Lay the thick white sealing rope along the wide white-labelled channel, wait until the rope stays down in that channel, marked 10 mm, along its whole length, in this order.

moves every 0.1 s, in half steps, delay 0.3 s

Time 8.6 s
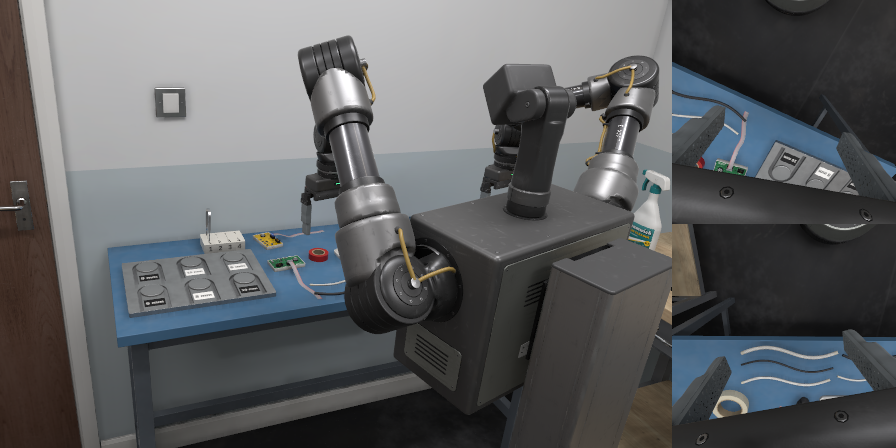C524 R613637602500600500419500442110e666545575 L503634558500600500419500442110e499536496

hold
B505500495
B518500482
B534499465
R498504510 B547498452
L500506514 B554497446
L501504510 B552498449
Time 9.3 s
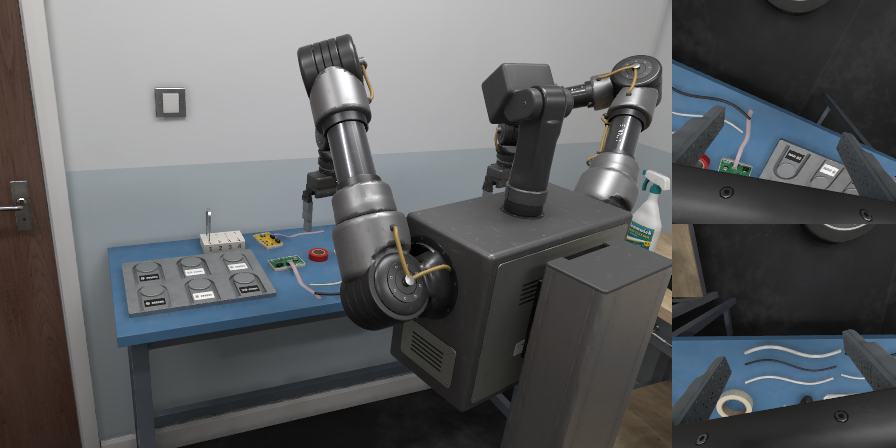C524 R616636604500600500416500446110e667545576 L504634566500600501416500446110e497536505

B543498458
B527499473
hold
R499494487 L497494486
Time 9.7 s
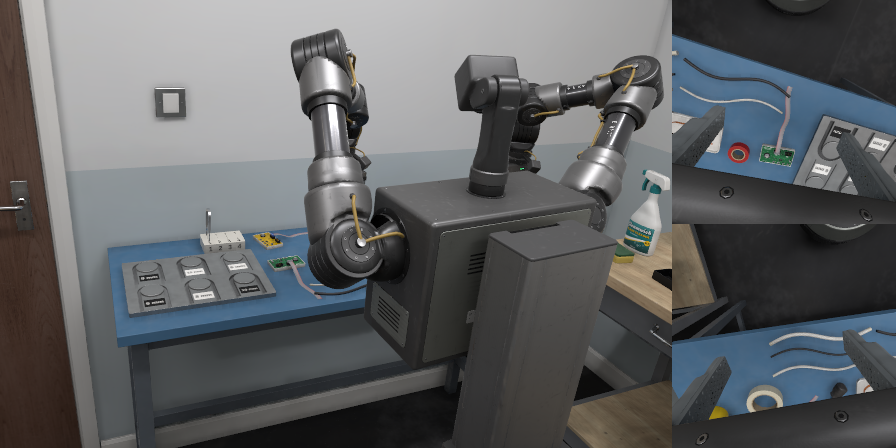C524 R626637619500600499409499458110e673545581 L509635597500600499409500458110e494537535

hold
hold
hold
hold
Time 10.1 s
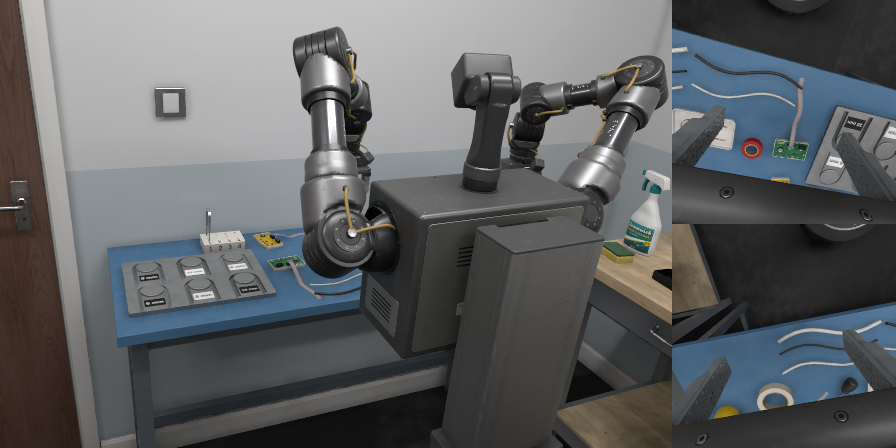C524 R628636618500600500408500460110e674545582 L511634599500600500408500460110e494536539

L503500500
hold
hold
hold
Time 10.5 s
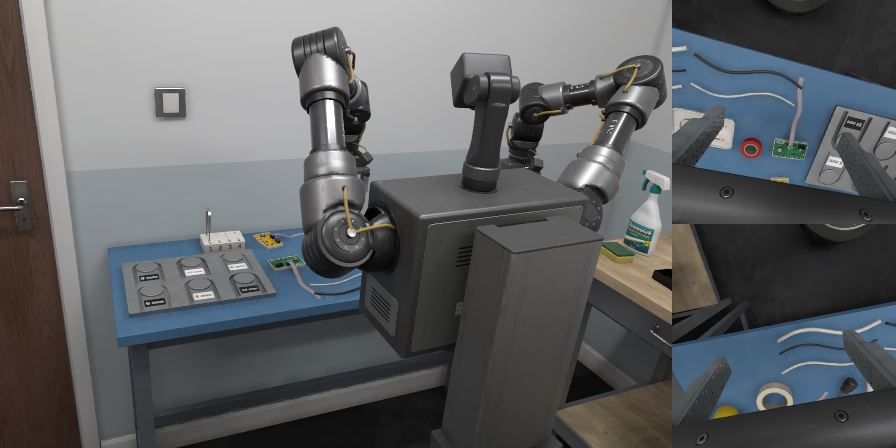C524 R628637620500600500408500460110e673545582 L511635600500600500408500460110e494537539

hold
hold
R503500500
R506498500500498500500
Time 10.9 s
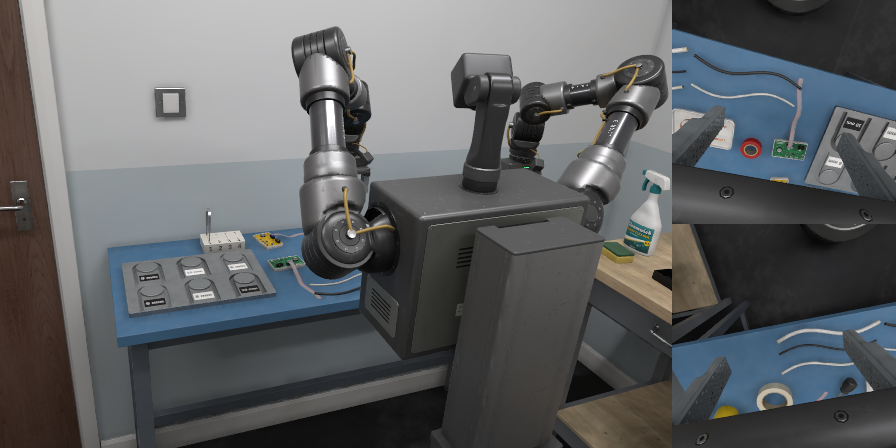C524 R628636619500600500408500460110e674545582 L511635599500600500408500460110e494536539

R510496502501496501500
R515494504500492503500
R521494505501490504500
R527496505501488504500e523502481
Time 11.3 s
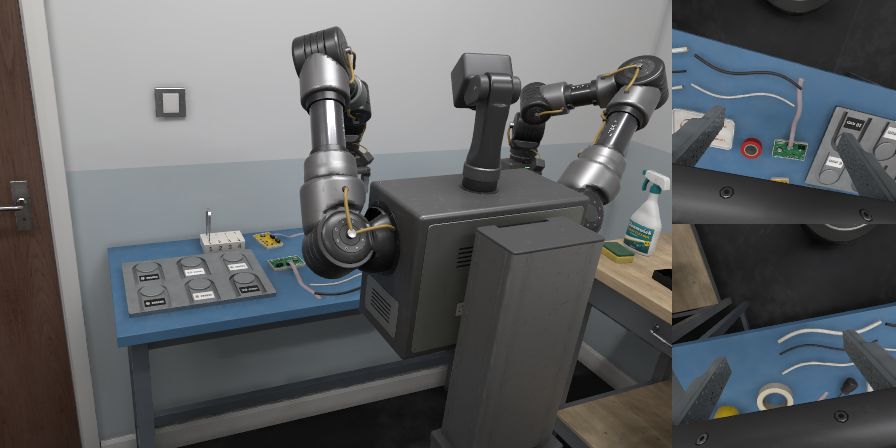C524 R629636619500600500409500459110e674545581 L511634599500600500408500460110e494536539

R532496505503486506500e524502476
R535494505503484506500e529504475
R538494505503480506500e536510474
R542496503504478507500e537514472
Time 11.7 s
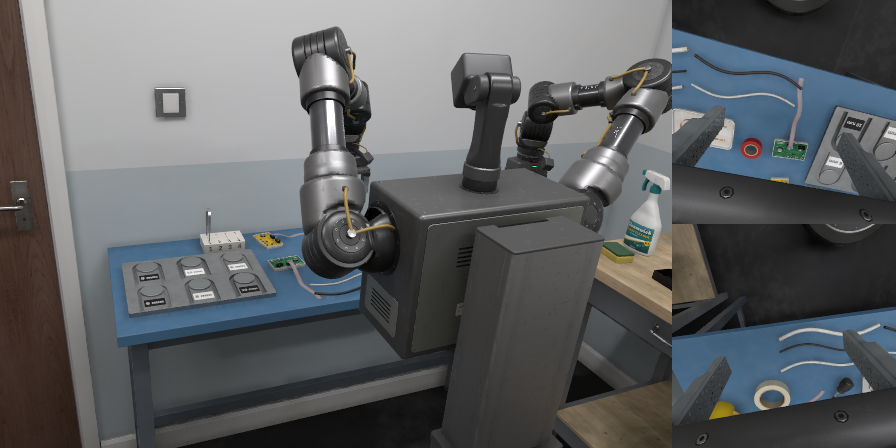C524 R634635620496600501413497452110e679546578 L511635599500600500408500460110e494537539

R547500505504474510500e540516470
R548502504504472510500e543520467
R551504501505470511500e544528468
R550508499505468511500e546532467
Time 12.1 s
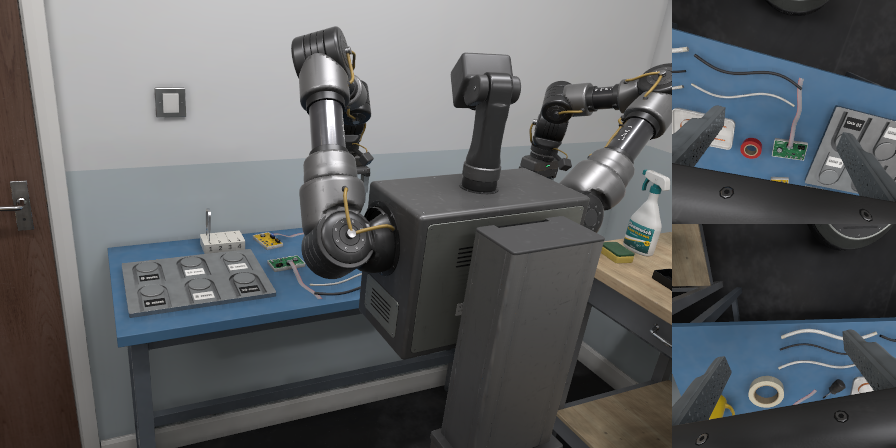C524 R642635621491600502421494439110e686549572 L511635599500600500408500460110e494536539

R548512498507464513500e546534467
R547518496508460514500e544540468
R543524495510456516500e546546470
R537530495514454517500
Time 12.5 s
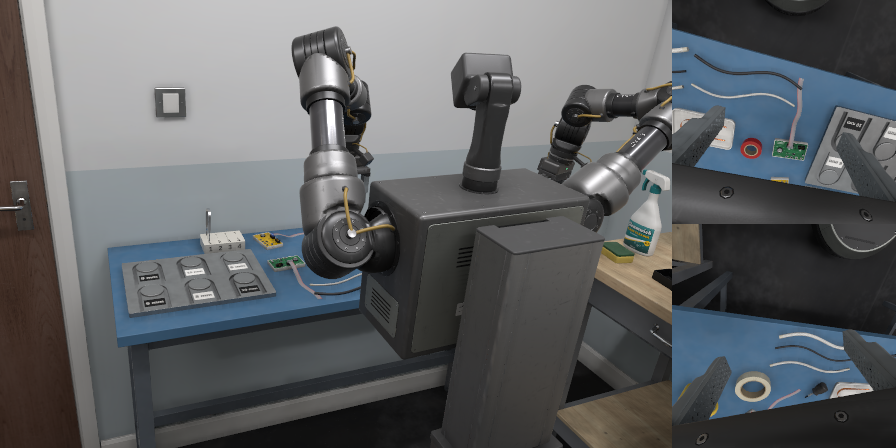C524 R651636621482598503436490423110e695554566 L511635599500600500408500460110e494537539

R531534495515452519500
R526538495517450517500e539560479
R520542495518446519500e534564486
R511548495521442519500e531572492
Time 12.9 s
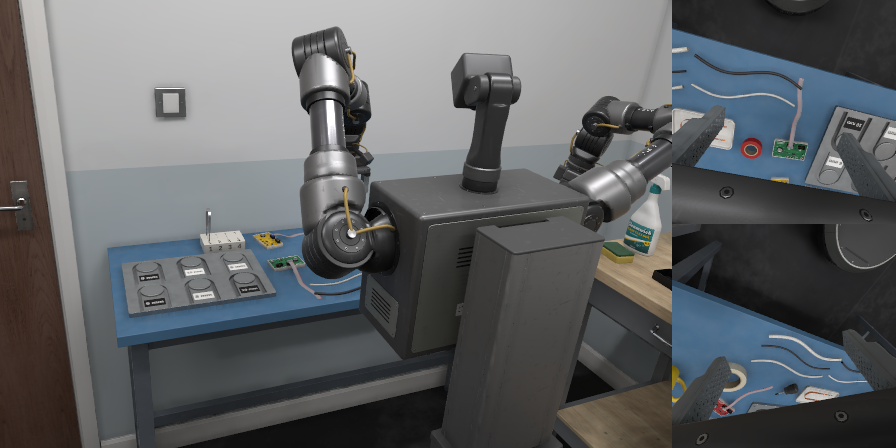C524 R659642620469595504464492407110e704564560 L511634599500600500408500460110e494537539

R501552496524440522500e526570495
R493554498527438522500e521572502
R484554501529436522500e517570506
R476552501534434520500e508570514
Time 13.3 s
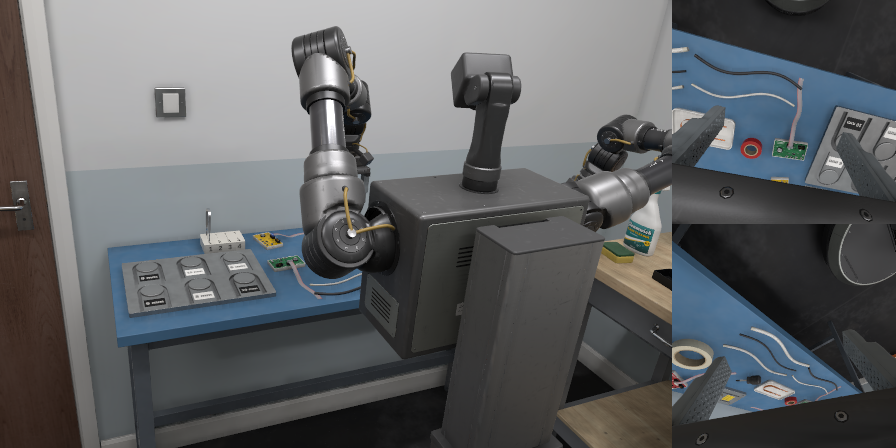C524 R661651619455589502501503400110e710577558 L511635599500600500408500460110e494537539

R467552504536432520500e504570521
R460548505539430520500e497564528
R455548508542430520500e491562534
R450546509544430522500e487558538
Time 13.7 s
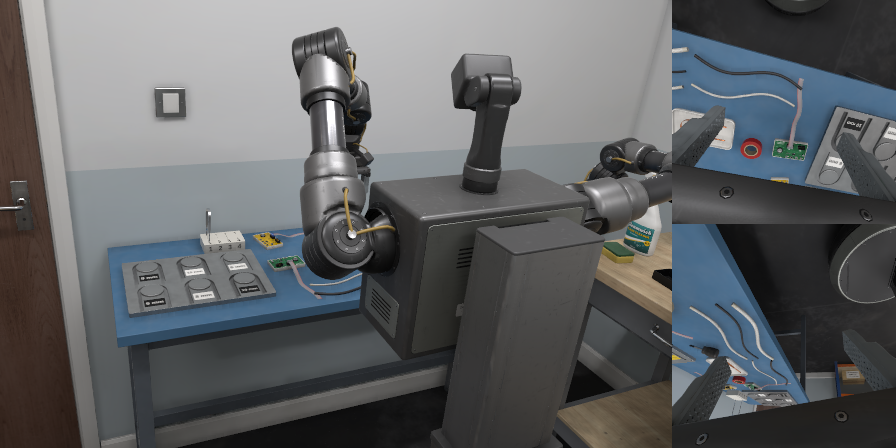C524 R656662620441581497545530416110e712591560 L511634599500600500408500460110e494537539

R446538513546430522500
R443534513548430521500
R445528515548430518500e474536548
R445524515549430516500e469528552
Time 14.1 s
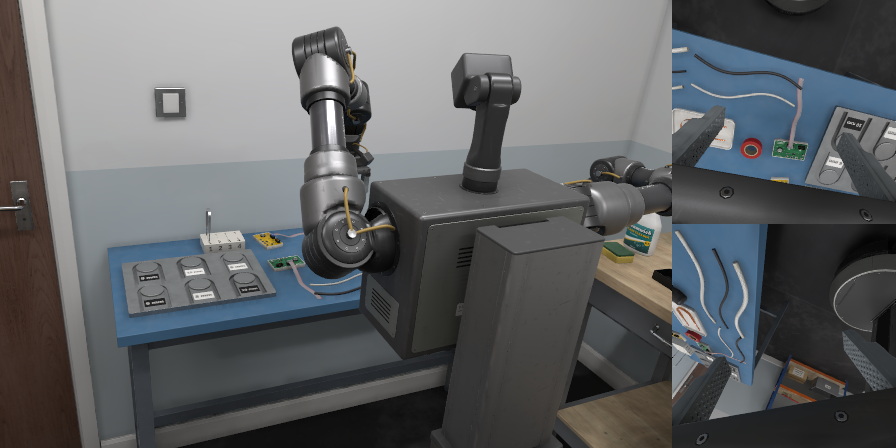C524 R648670622434574491568555451110e710602567 L511635599500600500408500460110e494537539

R446516519551432518500e468516553
R447514518551432518500e464506549
R452510519551434515500e462502547
R459504521551436512500e464496549
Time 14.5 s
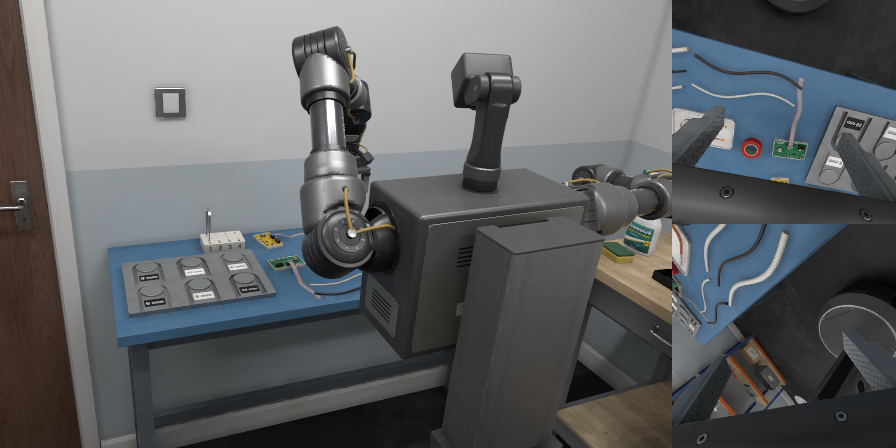C524 R637674625431570483571570505110e704608577 L511634599500600500408500460110e494536539

R463502522548438512500e461490549
R469496522548440512500e465482545
R473494524547442511500e465478539
R478490524544444508500e465474539
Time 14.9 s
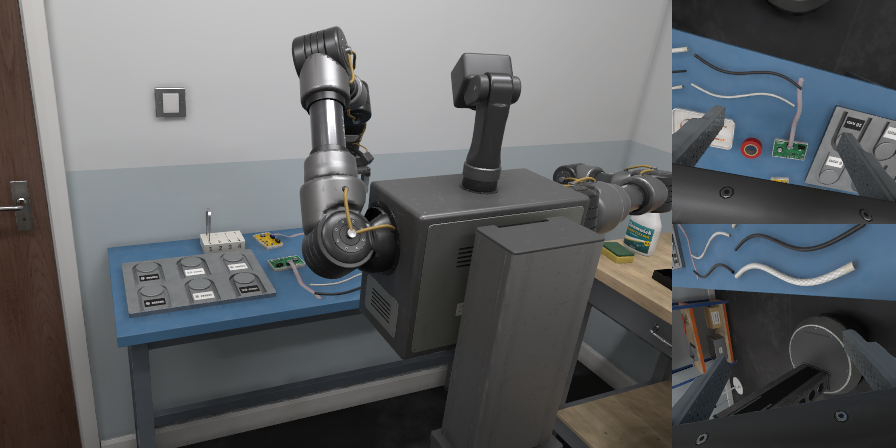C524 R629676629433571477550566556110e697607587 L511634599500600500408500460110e494536539

R483488525542446506500e463470533
R487484524540450506500e467470526
R493484524538452505500e470466524
R495480524534456503500e471468522
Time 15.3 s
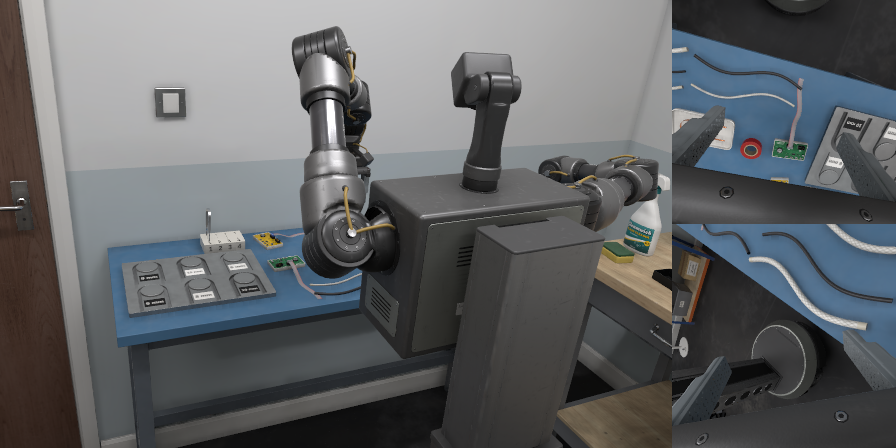C524 R624674634438574474519547586110e690602594 L511634599500600500408500460110e494536539

R498478524533458502500e474464519
R500480523530462502500e476468515
R504482521527466502500e480468511
R504482518523470500500
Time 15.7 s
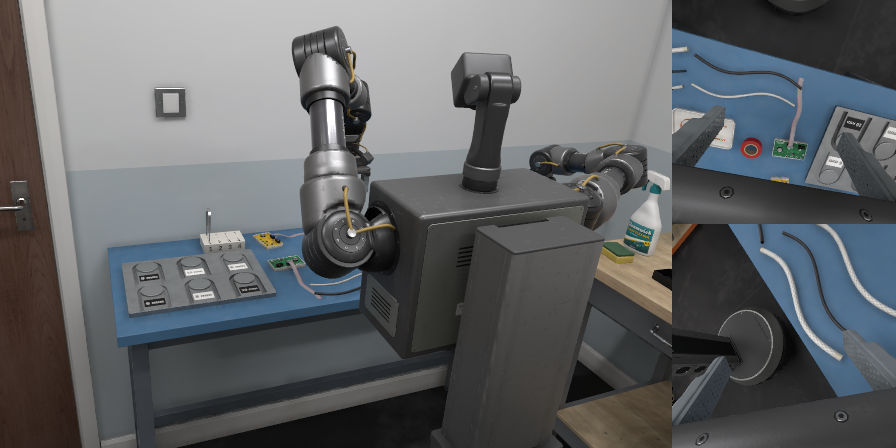C524 R623670639445579474486522597110e684596599 L511635599500600500408500460110e494536539

R505482517520472500500
R504482516518476499500
R504486513516482499500
R504488510511486500500
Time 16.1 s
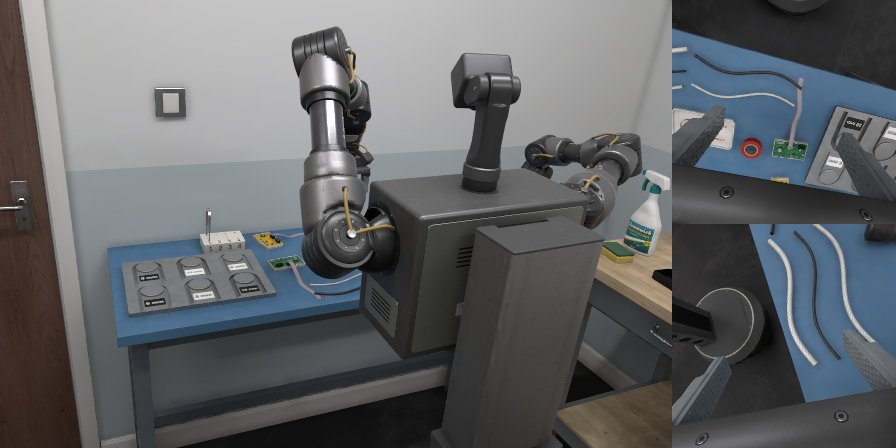C524 R624667642449582475469509595110e681591601 L511634599500600500408500460110e494536539

R504492507508488500500
R503494506
hold
R500498500
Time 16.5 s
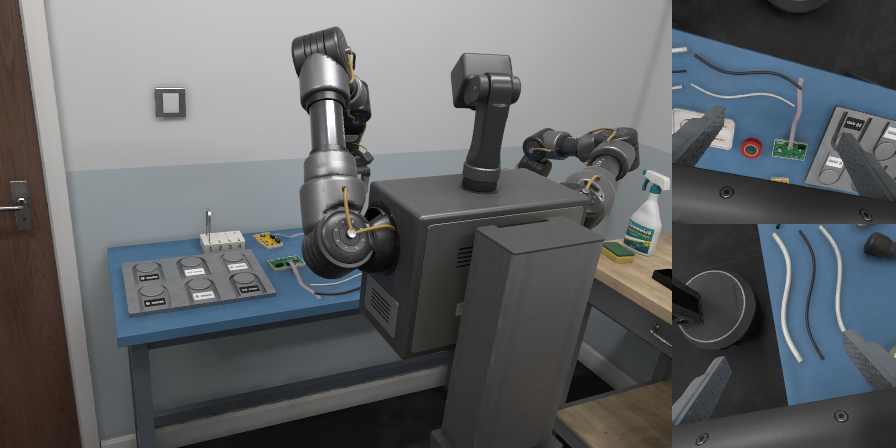C524 R625665644451584477459501591110e679588601 L511635599500600500408500460110e494536539

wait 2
R500500500501500499460 L503502500500498500460
R500504500501498499460 L517510506500490497460
R500510500500498500460e494496503 L534520512499480493460
R500516500500496500460 L549532519497470489460
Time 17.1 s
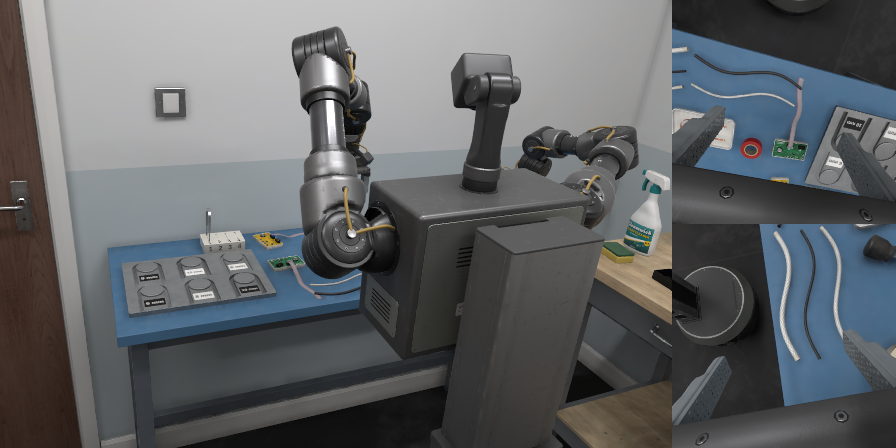C524 R625664645452585477458500591110e679588601 L511635599500600500408500460110e494537539

R499516501500496500460 L558538522497466489460
R497516500500496500470 L562540524497462486460
R499518499 L560540522497462486473
R500518497500496500500 L559540521497462486500e487554538
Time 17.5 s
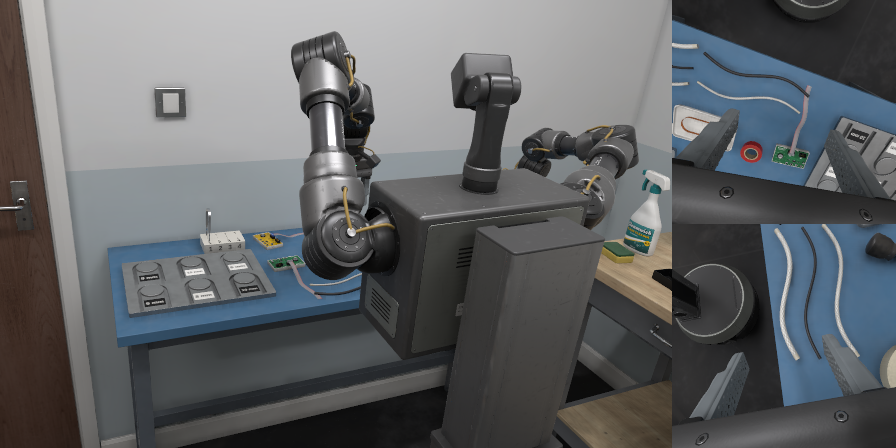C524 R625666645453585477456500590059e678588602 L518639602505600499415504447070e494542544

R500518500 L556540521499462487500e487556538
R500516500500496500500 L553540521499462487500
R500518500500496500500 L553540521499462487500
R500516500 L553538521497464486500
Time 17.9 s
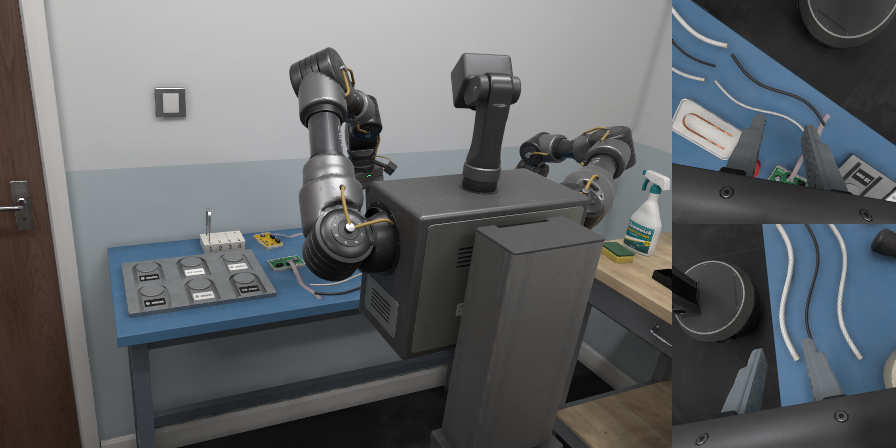C524 R625670645453585475454500589036e677589603 L529647606514599499432509427036e492552551

R500518500500496500500 L552538519497462486500
R500518500 L549538519497462486500
R499518499500496500500 L546540519499462487500
R499516499 L544540519499462487500
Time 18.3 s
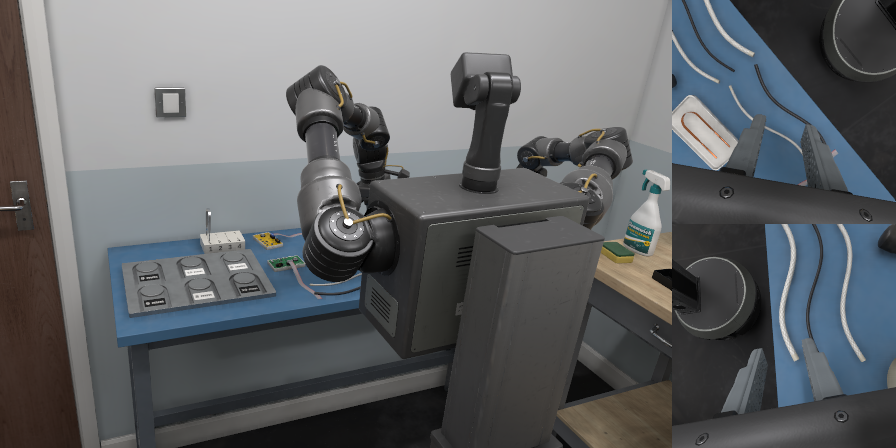C524 R625673645454585474452500588036e675590604 L540654610522597502453513412036e492562557

R500516500500496500500 L545538518499462487500
R500518500500496500500 L542538518499462487500
R500518500500496500500 L542538518499462487500
R499518499500496500500 L536540518497462486500
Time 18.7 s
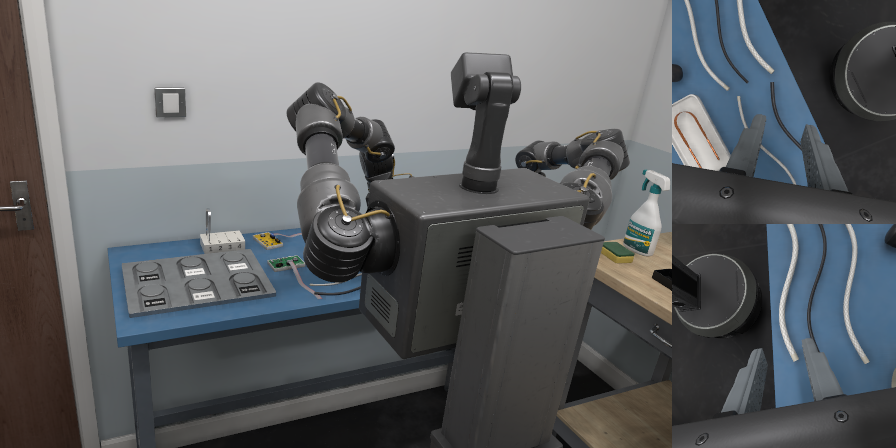C524 R625677645454585473450500586036e674592605 L549662614529595507479514403036e492571561

R500516500 L537538515497462486500
R500516500501496499500 L532538513499462487500
R500516500 L532538513499462487500
R499518499500496500500 L528538515500462486500
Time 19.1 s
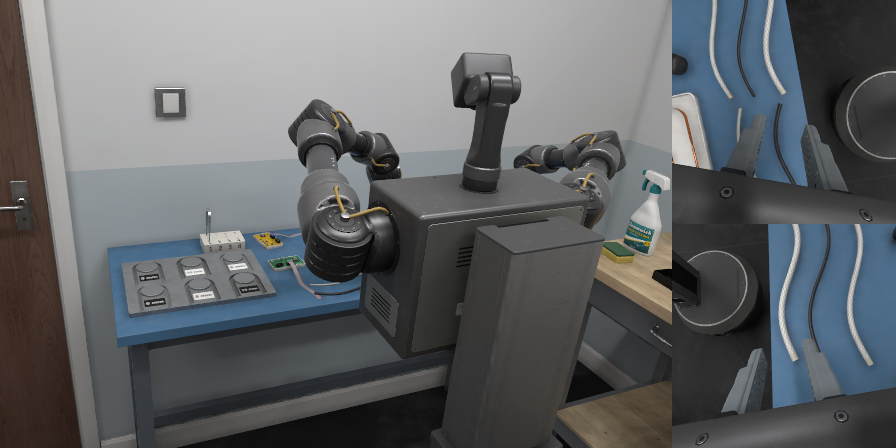C524 R625680645455585472447500585036e672593607 L557669617535593513505513401036e493581564

R500518497500496500500 L527540513497462486500
R500518500500496500500 L524538513497462486500
R500516500500496500500 L521538513499462487500
R500518500 L517538509499462487500
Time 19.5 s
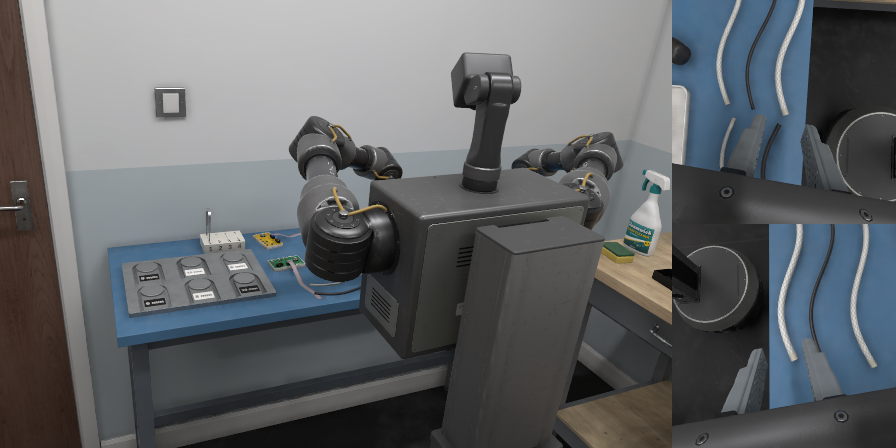C524 R625684645456585471445500584036e671595608 L563677620538590522531510405036e493591566

R500518497500496500500 L515538507499464487500
R500516500 L511534506499468487500
R500512500 L507528504499472490500
L501516501
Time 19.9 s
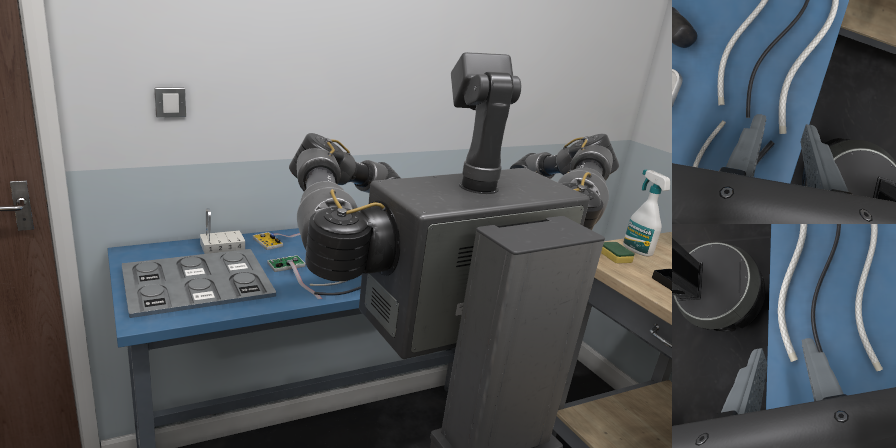C524 R625687645456585470443500583036e669597609 L567684622540587530555504416036e493600567

hold
L500500500500498500500
hold
R500500500500498500500
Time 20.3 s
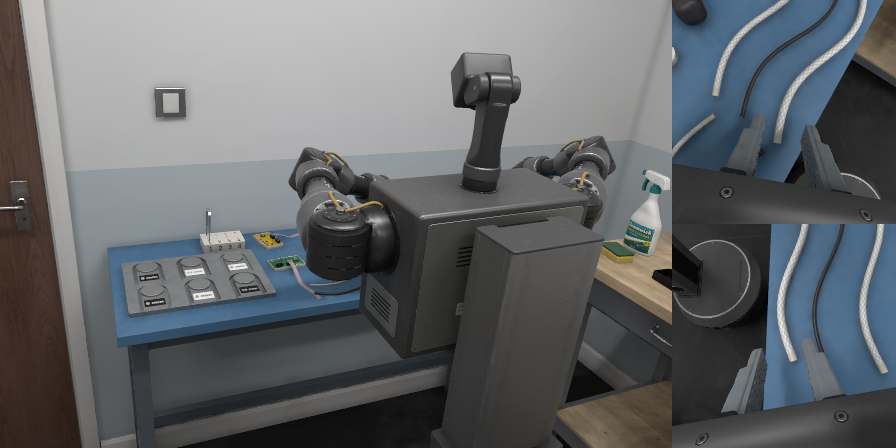C524 R625689645457585469442500582036e669598609 L568689623539585535567500426036e493605567

hold
hold
hold
R494518497500500500486 L500518497500502500486
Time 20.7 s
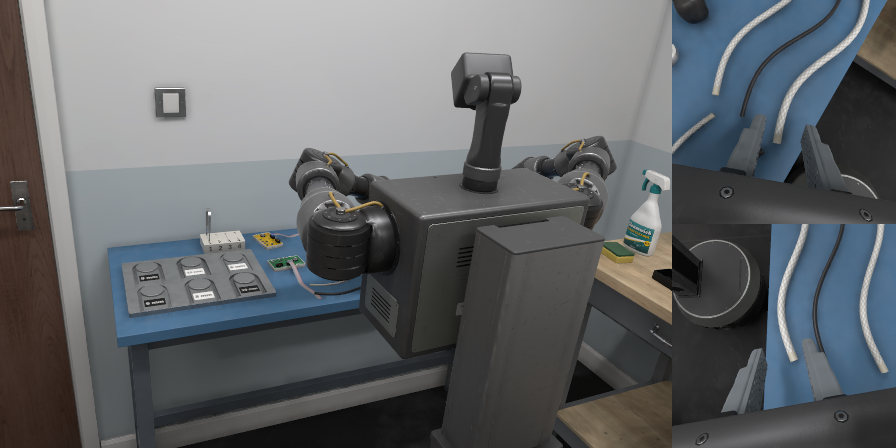C524 R625689645457585469442500581036e668598609 L568689623539585536568500426036e493605567

R492538497500498500500 L499538496
R492554497 L497554497
R494554500 L496554499
R496542499 L497542500
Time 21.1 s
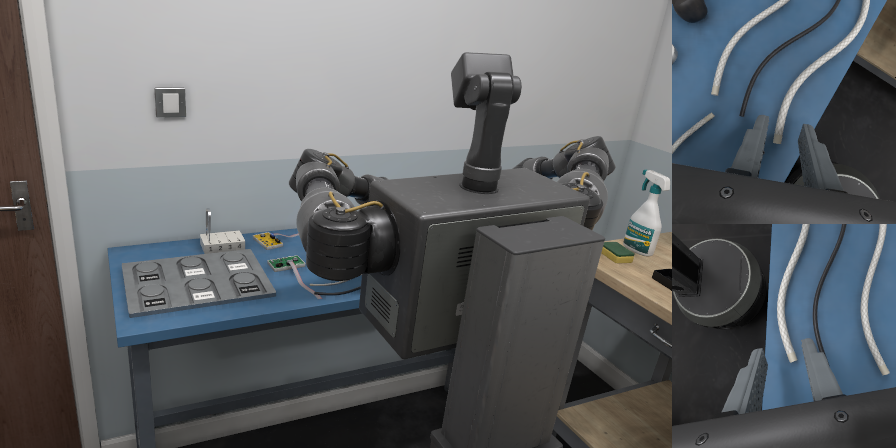C524 R625692644457585469441500581022e667600610 L568692623539585535567500426022e494607567

R499528499 L500528497
L499514499
R501504499
R500502500
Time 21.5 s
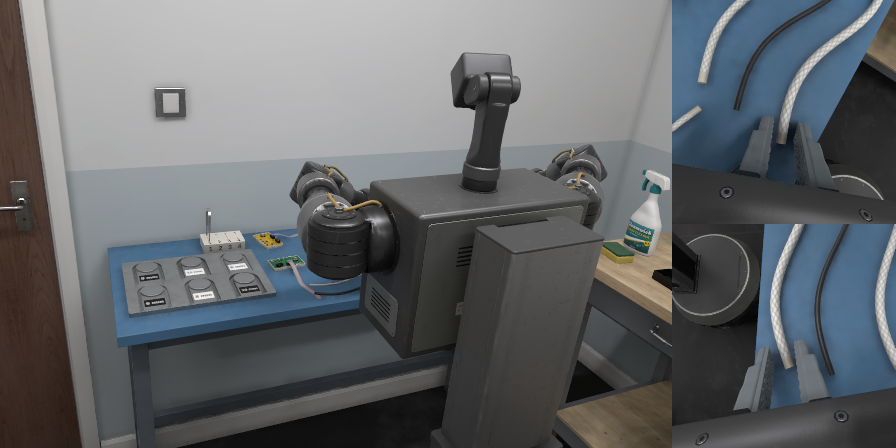C524 R624701644457585468441500581022e665605611 L567701623539585535567500426022e494613566

L499504499500500500500
hold
hold
R500502500501500499478 L499504499499500501478
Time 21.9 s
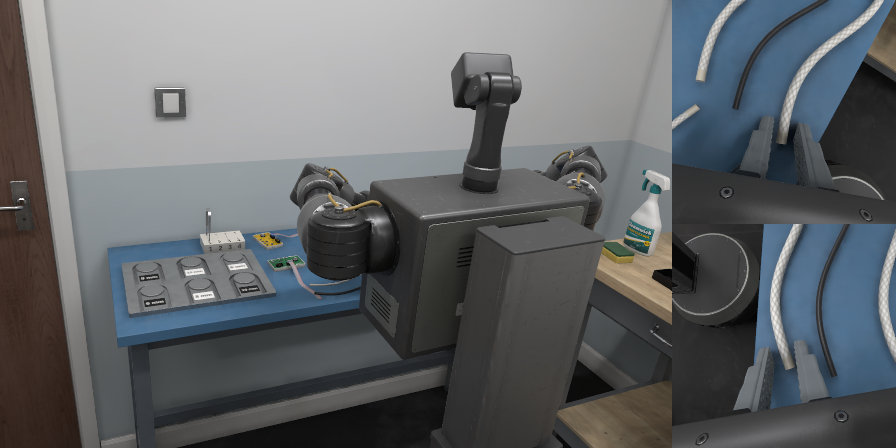C524 R624701644457585469441500581022e665605611 L567701623539585536567500426022e494614566

hold
hold
R499502501 L500504500500500500500
hold
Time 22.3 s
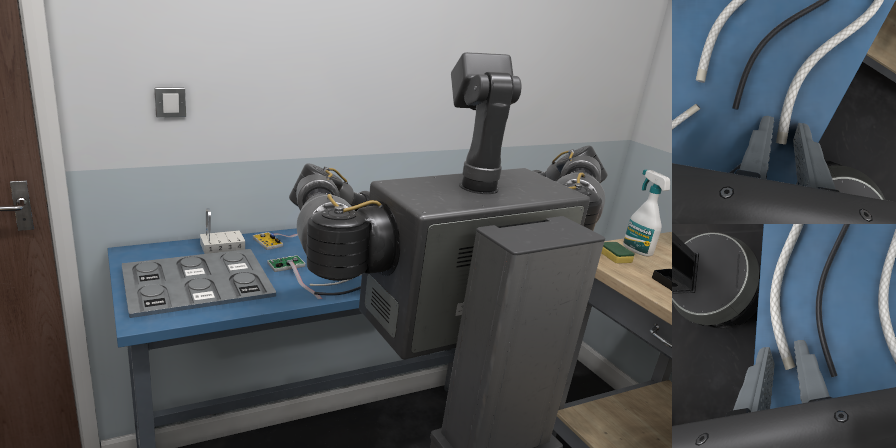C524 R624701644458585469441500581009e665605611 L567701623539585536567500426022e494614566

hold
L499504501
hold
R497494500499504501500 L497496503499498501500
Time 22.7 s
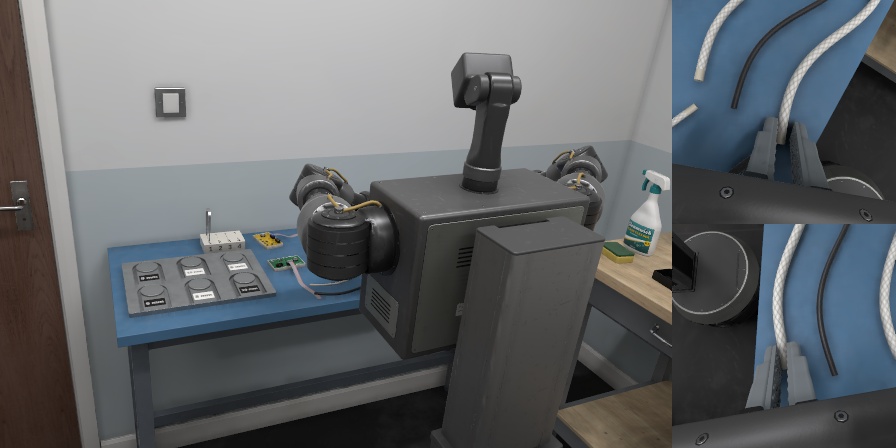C524 R624701644458585469441500581008e665605611 L568701622540585536567500426008e494614566

R494478497496516499500 L494480503496492499500
R485462493494528497500 L489462503496488496500
R473450487494536494500 L479450498494484494500
R459448481494538494500 L468448495493484496500
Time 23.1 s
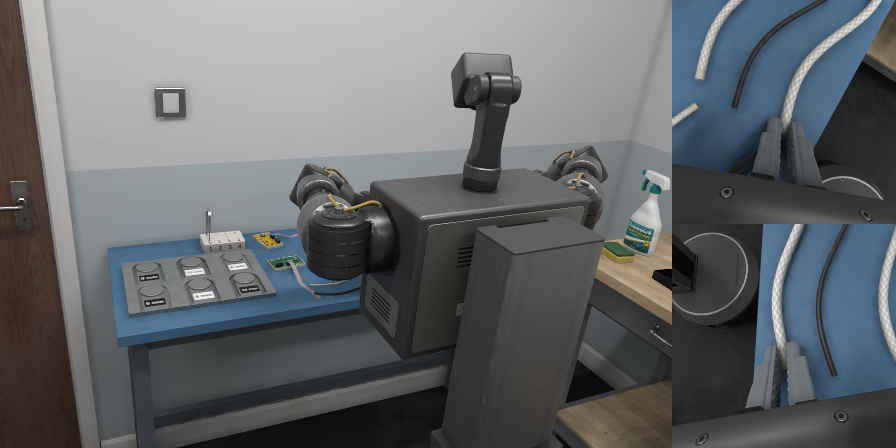C524 R623700644457585470444501583008e667604610 L567700623539585536568499427008e494613566

R445448478493540496500 L455450494492484494500
R433454473492542494500 L446454493492482494500
R423458472492542494500 L438460491490482496500e444466488
R411462469492540494500 L429464488490482496500
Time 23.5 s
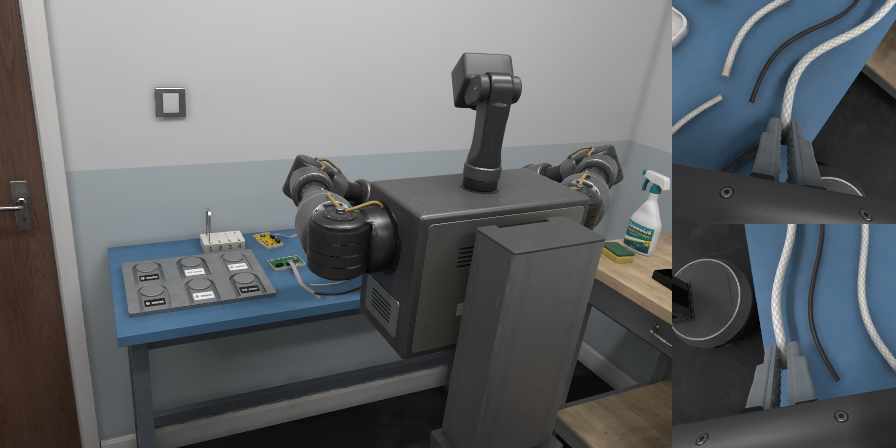C524 R616691641453586478467506594008e675601605 L561691622538585536576494435008e487607566

R404464467490540496500 L421466485489484494500
R397468466490540496500 L415468482489484494500
R392472466492540494500 L411472480489484497500
R390476467492538494500e443490530 L411476480489484497500
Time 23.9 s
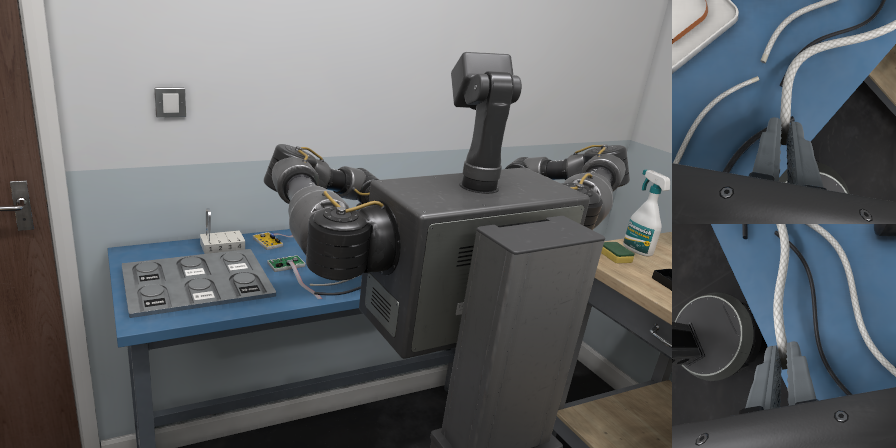C524 R600683635452587486493513599008e677600605 L549683620537586535583487445008e475602563

R390478464489538494500e432484536 L411478480489484497500
R392480466489536494500 L411480480489484497500
R389480466489536494500 L411482480489484497500
R390484467492536494500 L413486479487486496500
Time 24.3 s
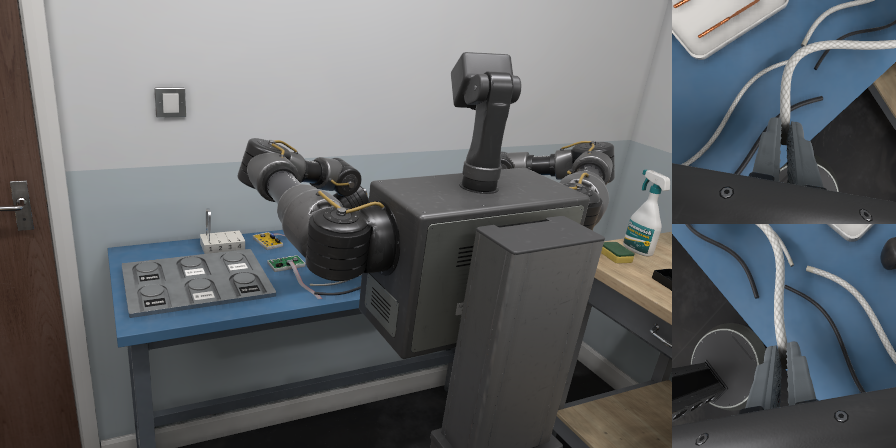C524 R580679629453588493520518596008e667599610 L531678617535588533588482456008e462598557

R390486467492536494500 L411486480487486496500e448480461
R392488466489534494500e388488525 L411488480487484496500e451482461
R389488466487536496500 L411488477487484498500
R387486467487536496500 L411488477486484497500
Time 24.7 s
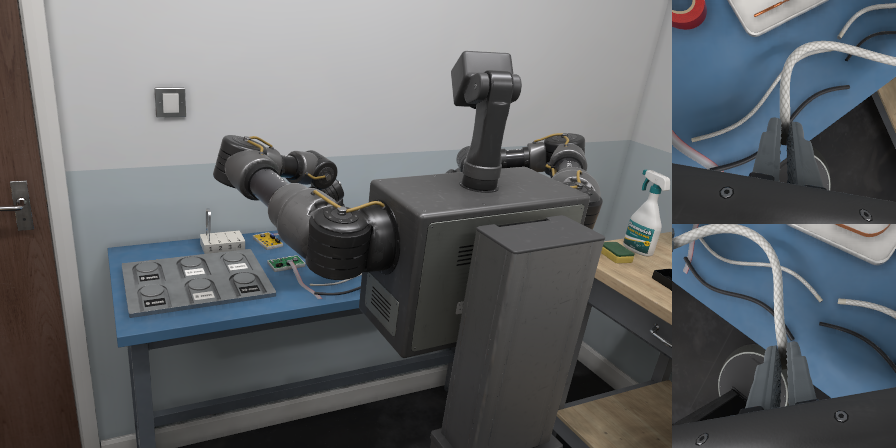C524 R558675623455590498543523587008e649597617 L514675613534589529591476466008e450594549

R389492466487536496500 L413490479486484497500
R390492467487536496500 L414492480486484497500
R390492467486538494500 L417494480485484496500
R392494469485540496500 L420494480485482496500
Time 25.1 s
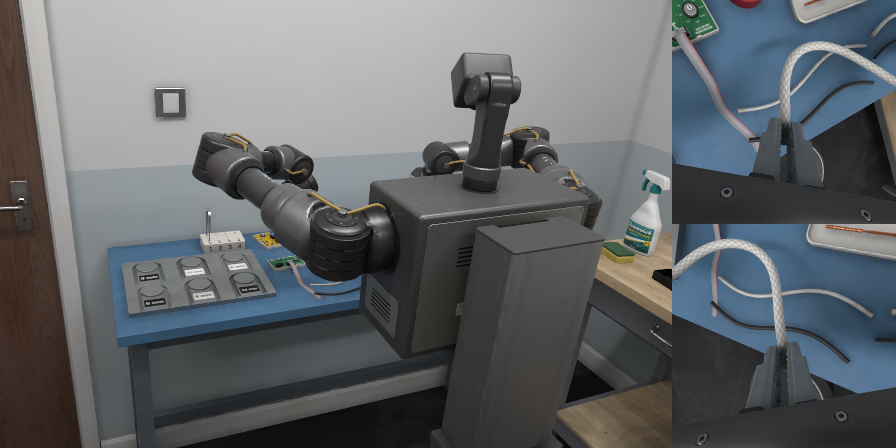C524 R537673616459591500563528573008e626595620 L497673609533591525594472479008e441592542

R396494470485540496500e386498477 L423496480485482496500
R403496472484538498500e394496471 L430496482485482496500
R408496475484538498500e403500469 L437496483482482495500
R416498476483538500500 L445496486482482495500
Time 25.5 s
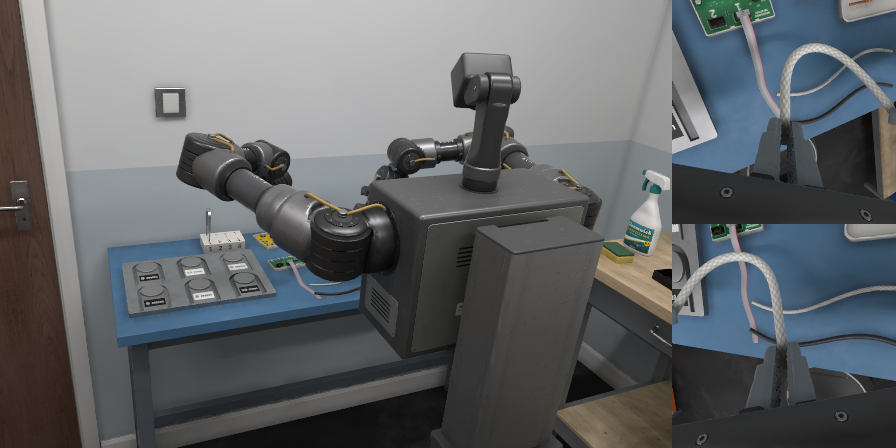C524 R516672610462592501580532551008e602595617 L482672605533592520594467493008e436591536

R423496478483538500500 L452496488482482495500
R431498481482538501500 L459498489483482494500
R437498483482538501500 L466498491483482494500
R445500486482538501500 L476500493483482494500
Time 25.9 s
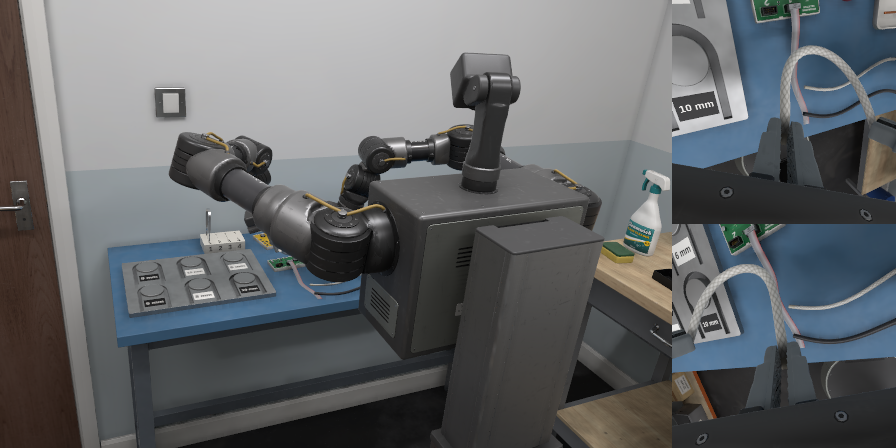C524 R499672605463593500590536525008e585596611 L470671602535593513593464508008e434590534

R455500488480538503500 L485500496482482495500
R468500492483536503500 L494500497483484494500
R476498495484532504500 L501498501485486496500
R486498497489522503500 L504500501487490496500
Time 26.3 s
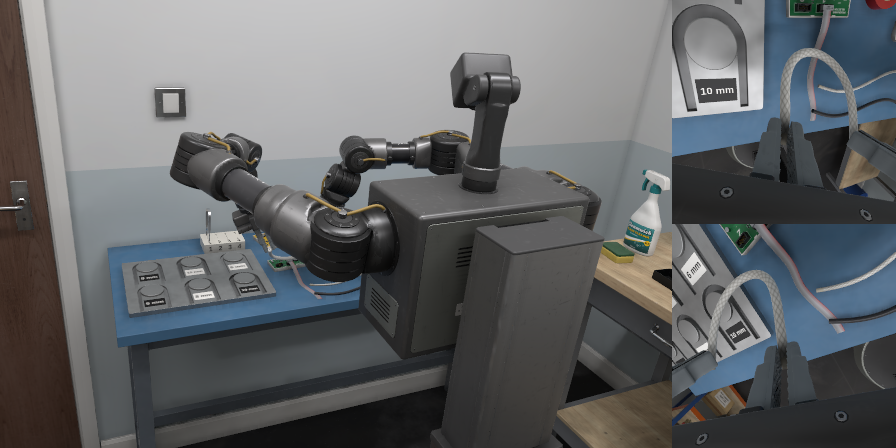C524 R488672602463593498593537497008e575599606 L465671601537593506589462524008e435591535

R493500498 L503500500
hold
hold
R501500499500500500500
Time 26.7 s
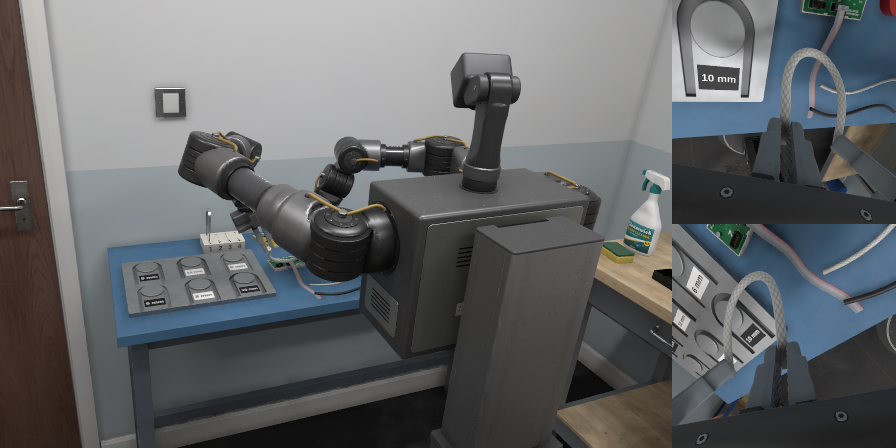C524 R485671602461592496590538479008e573601605 L465671601540592501586462533008e438591538

hold
B506500505
R500498500 B518500513
B531501526
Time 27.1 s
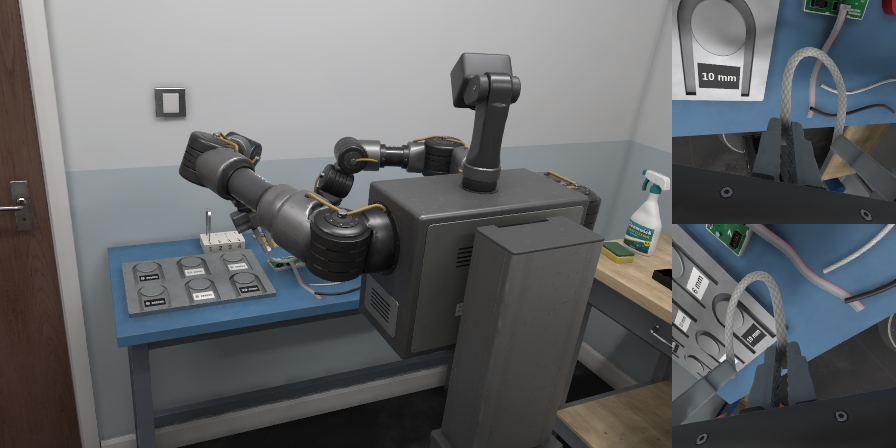C524 R485672602461592496590538479008e573602605 L465671601540592501586462533008e438591538

L496506507 B543502540
R490508504 B552503549
L493504498501498499500 B559504553
L497500497 B563505556
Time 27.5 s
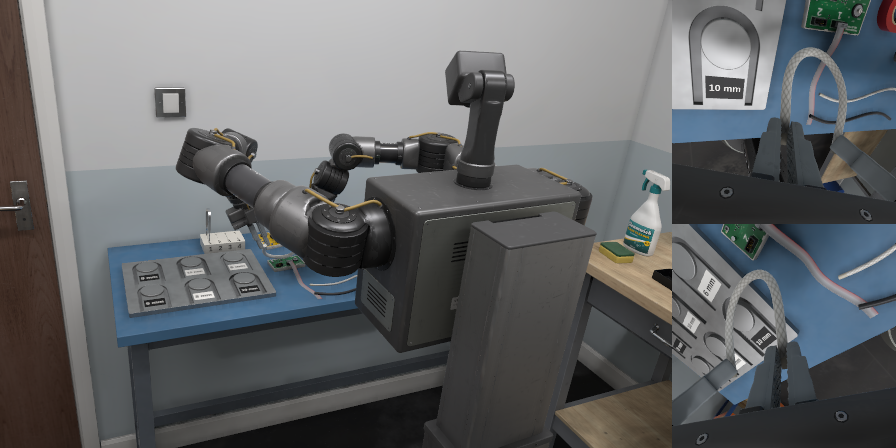C524 R476671608460592495591538483008e563601615 L456671606539592503585463537008e431591543

B563505553
B561504549
B557504545
B550504539
